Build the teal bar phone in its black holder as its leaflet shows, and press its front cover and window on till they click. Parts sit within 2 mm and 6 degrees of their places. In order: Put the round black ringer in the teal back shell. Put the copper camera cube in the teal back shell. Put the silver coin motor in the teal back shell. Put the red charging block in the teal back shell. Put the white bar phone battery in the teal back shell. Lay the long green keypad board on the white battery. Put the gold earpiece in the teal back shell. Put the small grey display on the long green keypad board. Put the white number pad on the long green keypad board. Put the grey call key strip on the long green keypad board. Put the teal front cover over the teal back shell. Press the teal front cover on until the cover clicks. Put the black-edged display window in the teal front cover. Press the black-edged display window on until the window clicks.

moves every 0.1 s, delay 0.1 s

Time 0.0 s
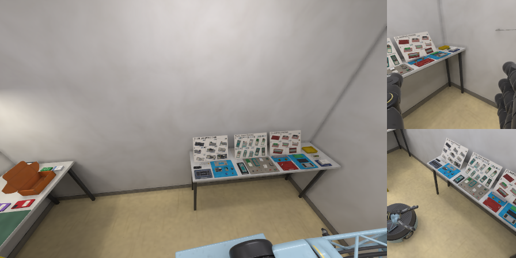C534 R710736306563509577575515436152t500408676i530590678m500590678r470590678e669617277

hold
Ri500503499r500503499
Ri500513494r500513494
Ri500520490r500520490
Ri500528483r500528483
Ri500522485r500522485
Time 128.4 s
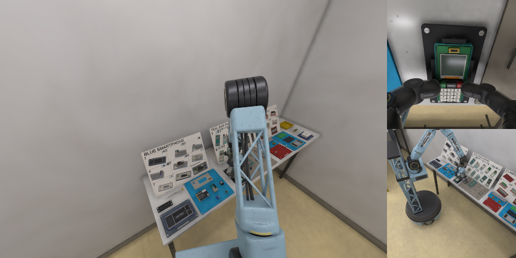C534 R576697394517596479585497553028t500472658i530620661m500524660r470620661e538536346

hold
hold
hold
R500500500
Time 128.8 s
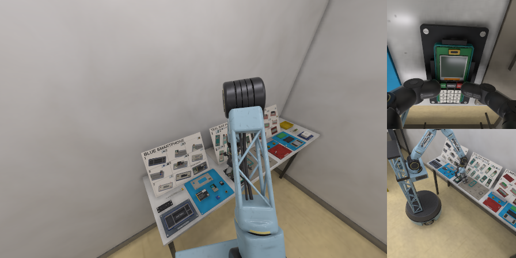C534 R576698394517596479585497553028t500472658i530620661m500524660r470620661e538536346

Rm500499500
Rt500499500m500501500
hold
Rt500498500m500502500
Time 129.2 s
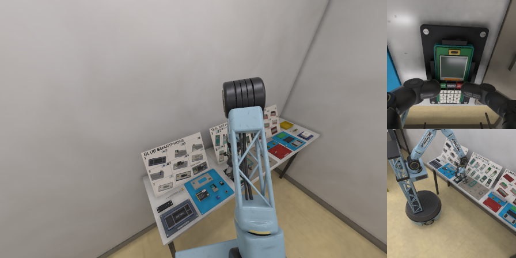C534 R576698394517596479585497553029t500472658i530620661m500524660r470620661e538536347

Rt500498500i500502498m500503500r500502498
Ri500503498
Rr500502498
Ri500502498r500502498
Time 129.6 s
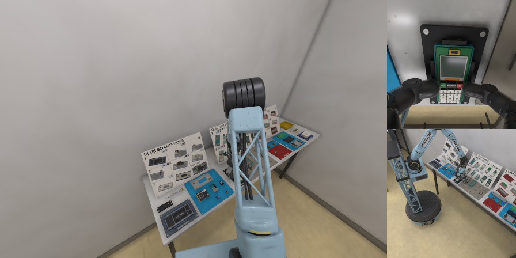C534 R576698394517596479585497553034t500470658i530623659m500527660r470623658e538536347

Ri500501499r500502498
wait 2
R500497500i500501499r500501499
R501493501t500499500m500502500
R505491505501500500500t500495500m500505500
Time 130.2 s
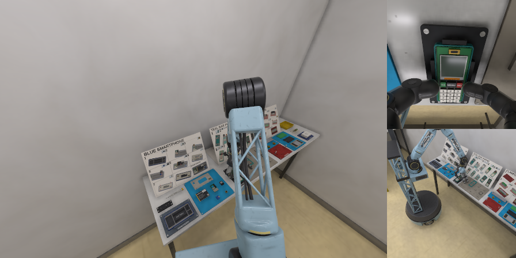C534 R576696394517596479585497553034t500470658i530624657m500528660r470624657e538536346

R511491512502500501500t500494500m500506500
R521494525504500503500
R530496536506500505500
R536498541507501506500e539509510
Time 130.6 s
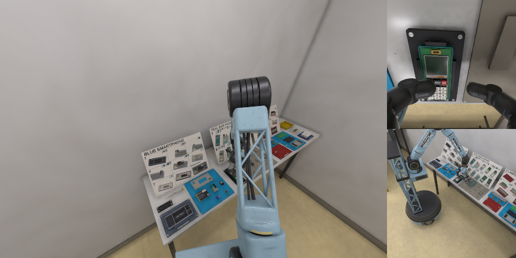C534 R583694403514598483585497553045t500465657i530625657m500533660r470624657e545536347

R536498542508501506500
R536499542508501506500
R535501542508500506500
R533502539507500506500
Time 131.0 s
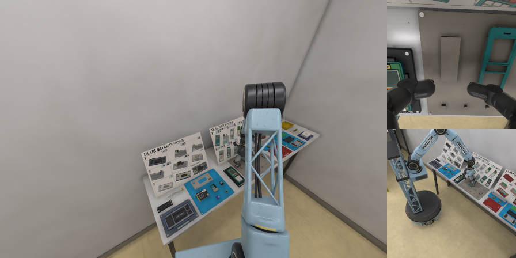C534 R597694421506600493586499552046t500464658i530625657m500533660r470624657e560542352

R528502533507500505500
R520503523505501503500
R512504515504501502500
R505505507
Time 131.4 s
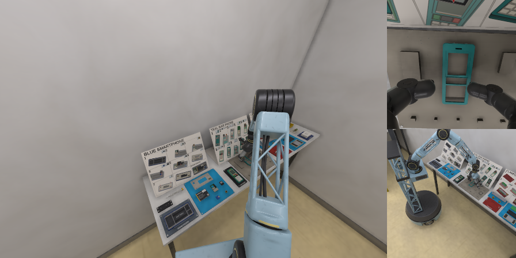C534 R606695431500600499586500551046t500464658i530625657m500534660r470624657e569547355

R502505502
R499504500
R499503500
R500502500
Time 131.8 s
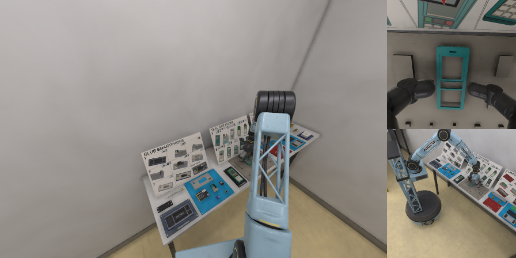C534 R607697432500600500586500551046t500464658i530625657m500534660r470624657e570548355

hold
hold
hold
R500502500
R500505500
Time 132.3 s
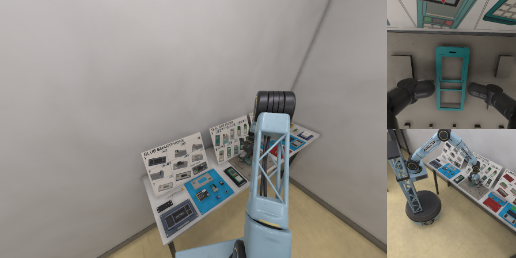C534 R607697432500600500586500551046t500464658i530625657m500534660r470624657e570548356

R500506500
R500504500
R500502500
hold
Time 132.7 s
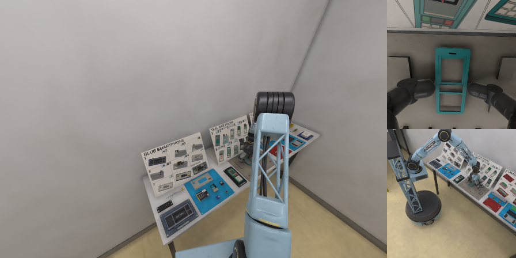C534 R607699432500600500586500551046t500464658i530625657m500534660r470624657e571549356

Rt500502500m500496499
Rt500504500m500495499
Rm500495500
Rt500504500m500495500
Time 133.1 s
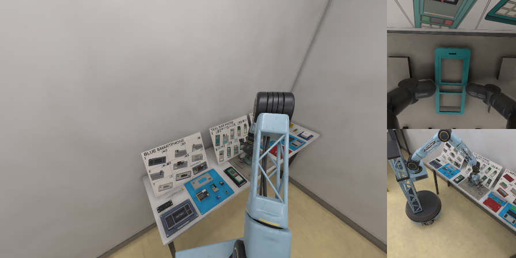C534 R607699432500600500586500551041t500466658i530625657m500531660r470624657e571549356

Rt500502500i500498501m500499500r500499502
Ri500496503r500498502
Ri500496504r500496504
Rm500498499r500495504
Ri500497503r500496504
